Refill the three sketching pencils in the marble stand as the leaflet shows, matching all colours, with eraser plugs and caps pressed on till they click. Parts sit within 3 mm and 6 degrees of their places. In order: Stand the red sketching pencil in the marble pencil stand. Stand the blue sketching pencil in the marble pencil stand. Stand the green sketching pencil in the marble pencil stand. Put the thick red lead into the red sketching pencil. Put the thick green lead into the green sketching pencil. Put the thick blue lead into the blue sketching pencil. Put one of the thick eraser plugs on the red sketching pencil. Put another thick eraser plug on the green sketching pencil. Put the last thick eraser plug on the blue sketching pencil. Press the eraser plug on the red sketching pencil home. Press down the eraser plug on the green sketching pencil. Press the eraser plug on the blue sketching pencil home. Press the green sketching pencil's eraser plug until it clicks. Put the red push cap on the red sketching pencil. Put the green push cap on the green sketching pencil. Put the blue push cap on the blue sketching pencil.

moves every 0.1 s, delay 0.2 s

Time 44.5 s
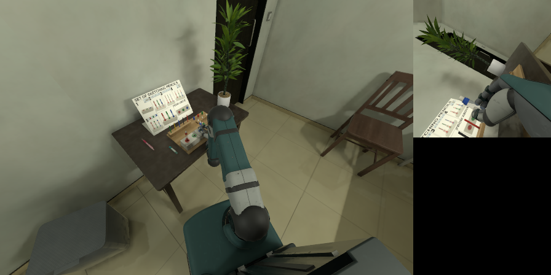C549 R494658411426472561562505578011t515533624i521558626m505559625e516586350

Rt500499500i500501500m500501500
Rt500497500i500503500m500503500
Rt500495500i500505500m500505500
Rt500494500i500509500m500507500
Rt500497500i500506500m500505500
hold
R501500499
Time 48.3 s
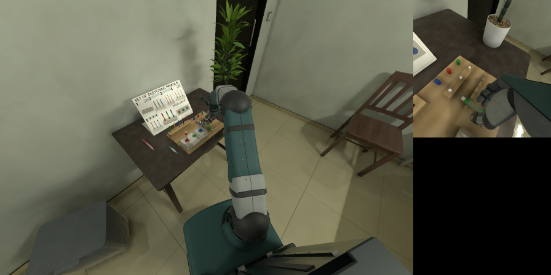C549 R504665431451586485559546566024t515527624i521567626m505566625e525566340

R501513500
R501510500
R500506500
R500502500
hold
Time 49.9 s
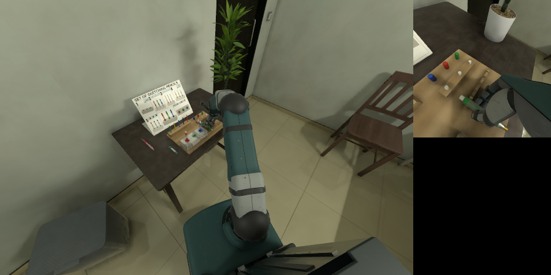C549 R504673431451586485559546566010t516533624i521558626m504559626e525569342

R500499500t501513496i500490497m500495498
R500492500
R500485500
R500482500
R500484500
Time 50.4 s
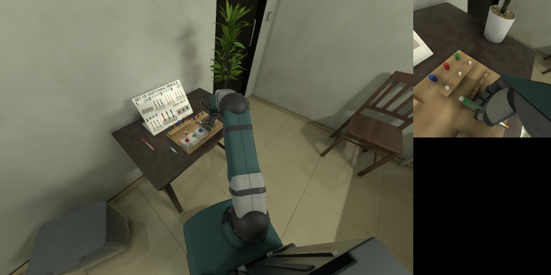C549 R504669431451586485559546566009t515533624i522557626m504558625e525568341

R500490500
hold
hold
hold
R500490498505503502500
R500479495511506504500
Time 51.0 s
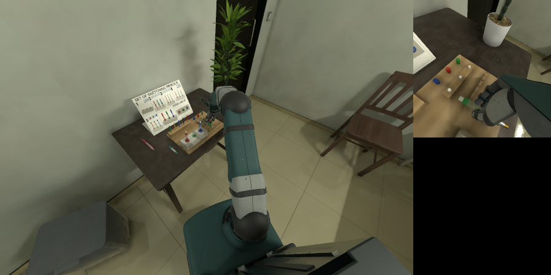C549 R504665431451586485559546566009t515533624i522557626m504558625e525566340

R498466488518508506500
R496460481521508508500
R493459474523508509500
R491462469523507510500
R488468467522505512500
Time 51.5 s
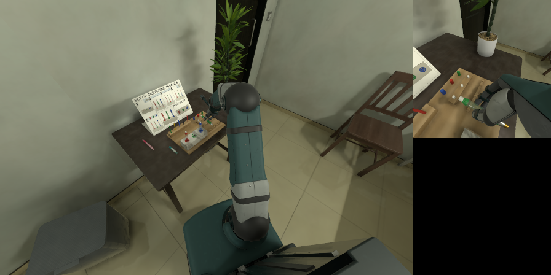C549 R502648425441579518564531570009t515533624i522557626m504558625e526548322

R485474467522504513500
R483482469522503514500
R483489472521502515500
R483496476521501516500
R483501480520501517500
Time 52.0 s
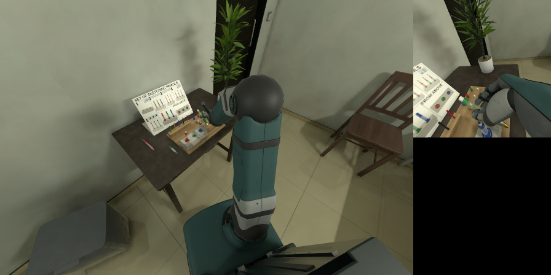C549 R495635410429549550564517575009t515533624i522557626m504558625e526539306

R483506484520500518500
R485510487520499518500
R486515490520498519500
R488518493519498519500
R490522496518497518500
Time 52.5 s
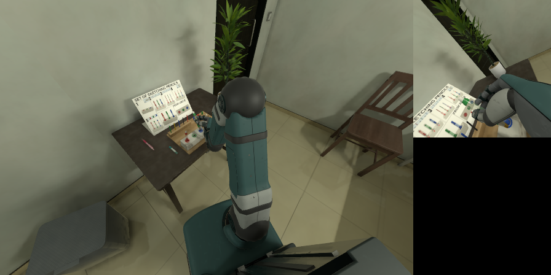C549 R487635401420504560560508580009t515533624i522557626m504558625e519549323

R493524498517497517500
R496524500511498512500
R499521500506499506500t503513496
R500513500
hold
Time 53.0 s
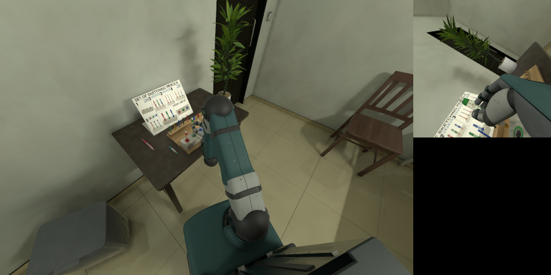C549 R484644400420473554555502583009t515533624i522557626m504558625e511573342

hold
hold
R500507500502500501500
R500513500504500501500
R501517500
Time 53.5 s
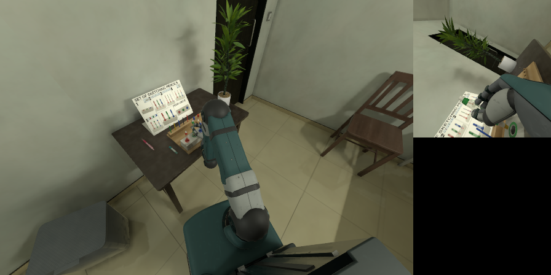C549 R484647400421470553555501583009t516533624i522557626m504558625e510577344

R501517499
R500518499
R500517500
R500514500
R500509500
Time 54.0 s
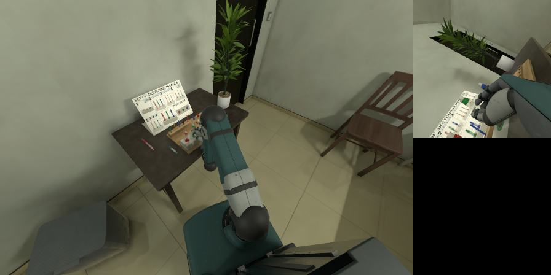C549 R484655399421468552555499583009t516533624i522557626m504558625e509587348

R500505500500500500500
hold
hold
Rt501510497i499493497m500497498
Rt500503499i500498499m500499499
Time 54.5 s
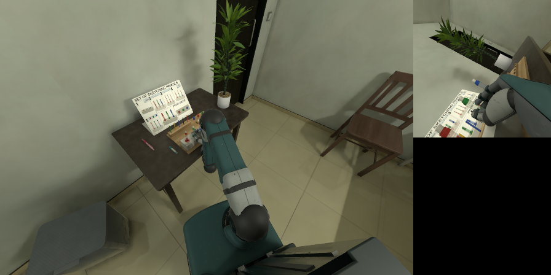C549 R484658400421468552555499583009t516533624i522557626m504558625e509590349

Rt500499500i500501500m500501500
Rt500497500i500503500m500503500
Rt500495500i500505500m500505500
Rt500493500i500510500m500507500
Rt500497500i499507500
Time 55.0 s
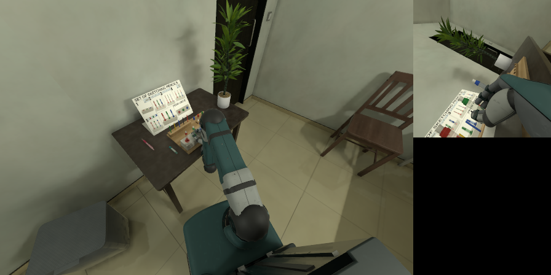C549 R484658400421468552555499583016t516530624i522560626m504561625e509589349

Ri499503500
R502500499t499501500
R509498494500501500500
R515496490500503499500
R516494489499505492500
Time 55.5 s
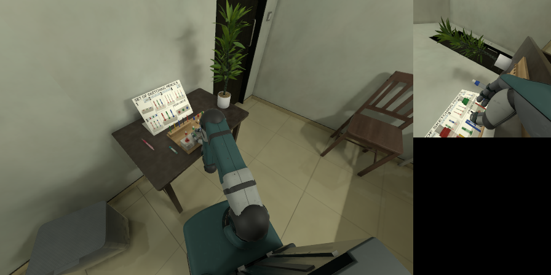C549 R486658399421468553556499583025t515527624i521567626m504566625e510589349

R513494491499506485500
R509494493498505484500
R507495495498504487500
R504497497499502492500
hold
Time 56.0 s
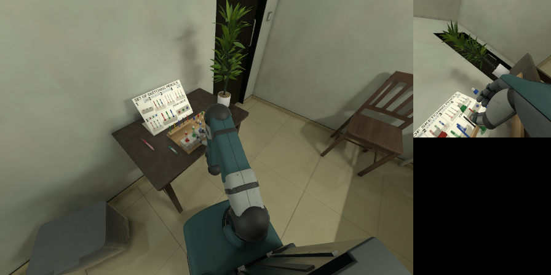C549 R492656394421488561562488578024t515527624i521566626m504566625e514581347

hold
hold
Rt500496501i500506501m500496498
Rt500484502i498519502m501484486
Rt500471501i496531500m501479469
Rt501467498i495531497m502482460
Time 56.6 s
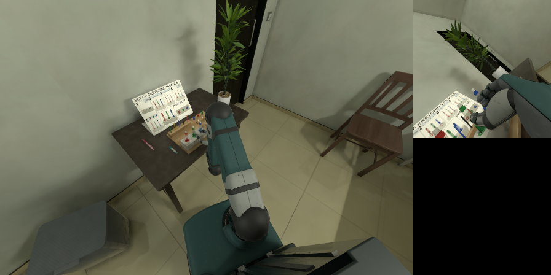C549 R492656394421489561562487578034t515518626i520579628m505555616e514580346

Rt500475496i496521496m501494466
Rt500487497m501499481
Rm500500492
Rm500500497
R500498501500500499500t500505501i500494501m500500498
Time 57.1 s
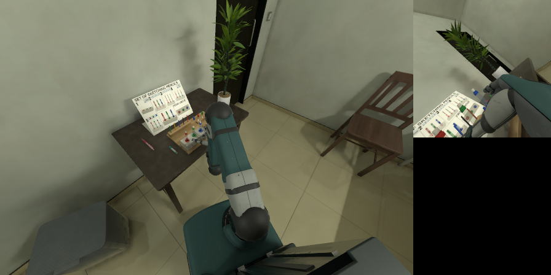C549 R492656394421489561562487578071t515488623i515604624m506544576e514580347

R499489501499501493500t500511501i500487501
R497479501498502486500t500515501i500488501
R494470502498502479500t500513500i500493499
R490467505498501475500t500512500i500492499
R485468508498499473500t500513500i500490500
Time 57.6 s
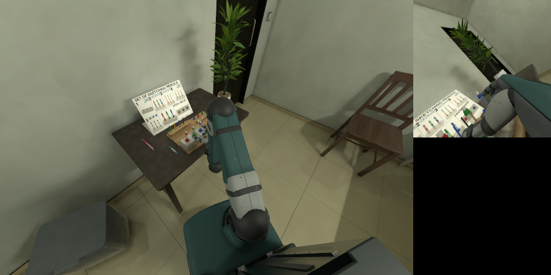C549 R491649395422504562560477577049t515503624i515590626m506544574e516567339

R482473511499498472500t500513500i500488500
R481479516499497472500t500511500i500488500
R481484519499496472500t500509500i500488500
R481488521499495472500t500508500i500488500
R482492522498495473500t500509500i500494500
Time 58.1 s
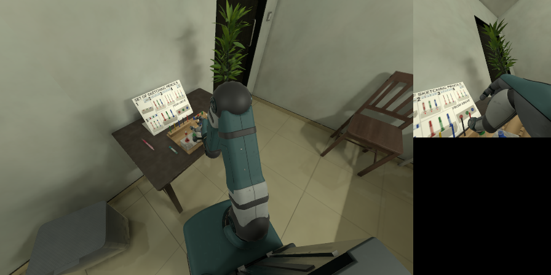C549 R482637403434547559536451579022t515521624i515572626m506544574e518548320

R483496524498494473500t500503500i499495500
R484499525498493473500t500504500
R485501525498493473500t500502499i500496499
R487502525497492473500t500507498i501492498m500500498
R488504525497491474500t500502500i500499500m500500501
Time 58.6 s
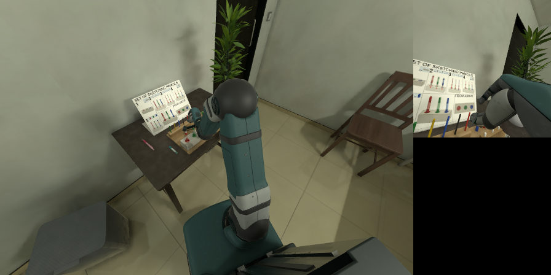C549 R475637415455573551504445583012t515527624i515565626m506544574e518545315

R489505525497490474500t500500501m500500501
R490507524497489474500t500498501
R491507524497489475500i500502500
R492508523496488476500i500501500
R493508523496487476500
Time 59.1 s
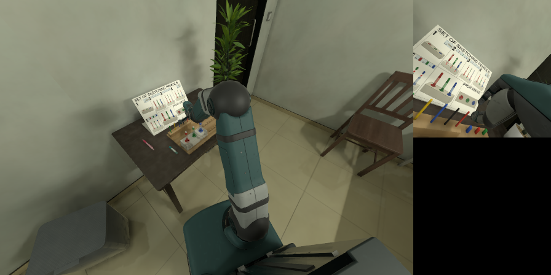C549 R470641429490591540461459582010t515529624i515564625m506544574e515549320

R494509521496486477500
R494509519496485477500
R495508515496485479500
R497508512497485481500
R498511507498489487500
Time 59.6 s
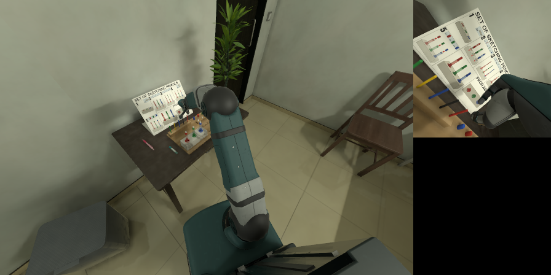C549 R468646438516592534431486571010t515529624i515565626m506544575e511558329

R499513503499495494500
R499508500500498498500
hold
R500500499
hold
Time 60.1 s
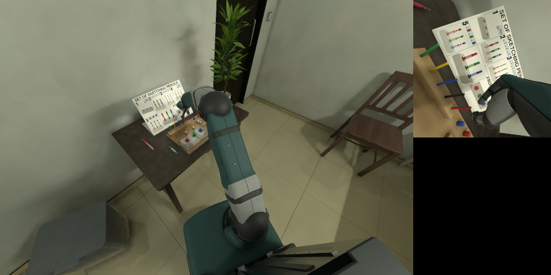C549 R468650439525590535423497563010t515529624i515565626m506544575e509562333

R500502500
R500508500
R501516499
R501517499
R500513500
R500507500
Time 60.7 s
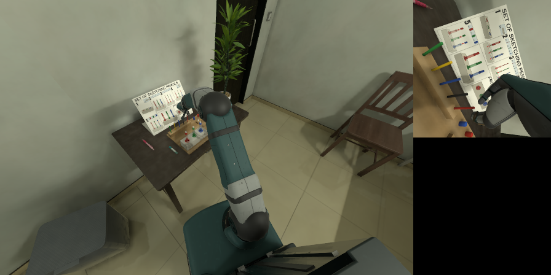C549 R468655439525590535423496563010t515529624i515565626m506544575e509563334

hold
hold
hold
Rt500505500i500495500
hold
Rt500505500i500494500
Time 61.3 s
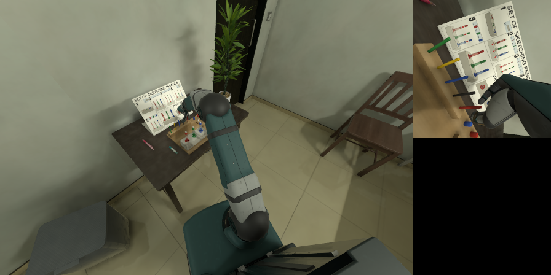C549 R468657439524590535423496563010t515529624i515565626m506544575e508564335

Rt500505500i501494500
Rt500504500i501494500
Rt500504500i501494500
Rt500505500i501494500
Rt500501499i500497499
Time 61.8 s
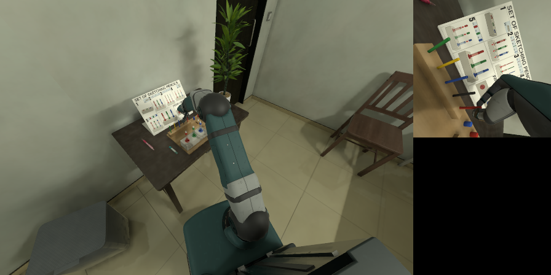C549 R468657439524590535423496563000t515536624i516556626m506544574e508564335

Rt501504499i501495498m500500498
Rt501504498m500500497
Rt501505498m500500497
Ri500499499m500500497
hold
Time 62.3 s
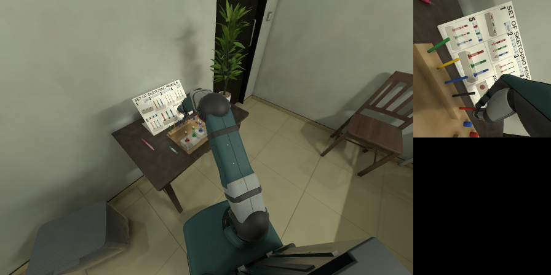C549 R468657439524590535423496563000t515536625i517552626m506544572e509564335

Ri500499499m500500497
hold
R501498500
R501495500
R500492500
R500490500i500499499
R501492500
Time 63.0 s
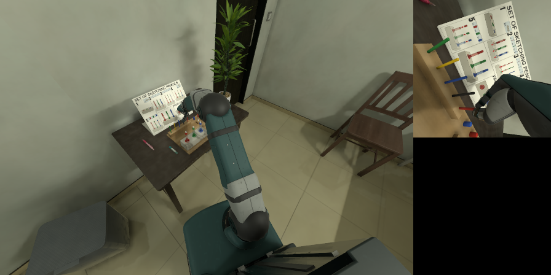C549 R468656439524590535423496563000t516537624i517551625m506544568e509564334

R501495501
Rt499505500i500498500
hold
hold
Rt500503499i500498499
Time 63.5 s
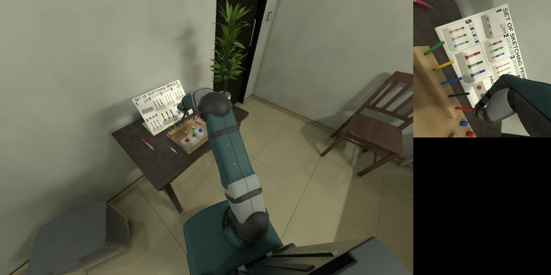C549 R468653439524590535423496563000t515539624i517550625m506544568e509563333

Rt500497499i499504500m500500503
Rt500491500i499512501m500500505
Rt500489500i498514500m500500506
Ri499510500m500500502
Rm500500501
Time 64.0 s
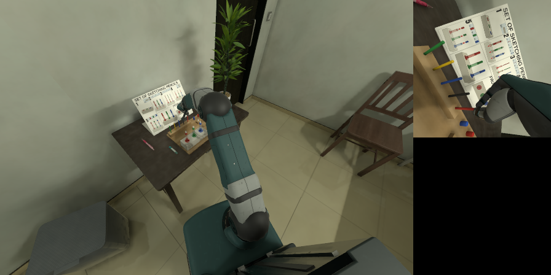C549 R468653439524590535423496563004t515533624i516560626m506544573e509563333

Ri500501500
hold
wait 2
R500504501
R500507502
R501509502
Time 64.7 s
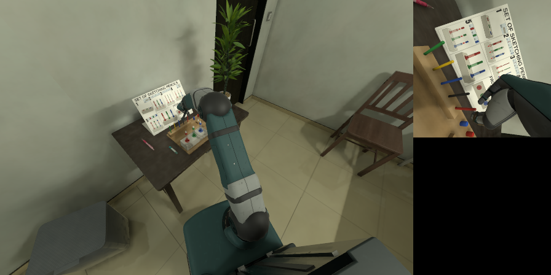C549 R468653439524590535423496563010t515529624i515564626m506544574e509563334

R501508502
hold
R500502500
hold
hold
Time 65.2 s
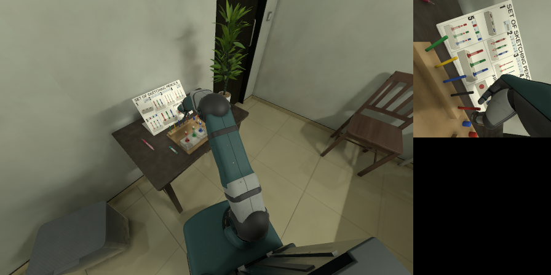C549 R468657440525590535423496564010t515529624i515564626m506544574e509565335

Rt500504500i500495500
hold
Ri501494500
Rt500503501i501494500
Rt500503501i501494500
Rt500504500i501494500
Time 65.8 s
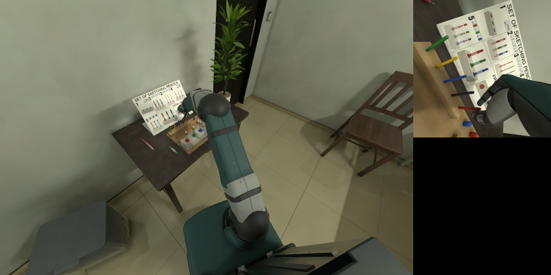C549 R468657440525590535423496564004t515532624i516559626m506544574e508565335

Rt500506500i501494500
Rt500506499i500496499
Rt500503499i500496499
Rt500504498i500495498m500500498
Ri501497499m500500497
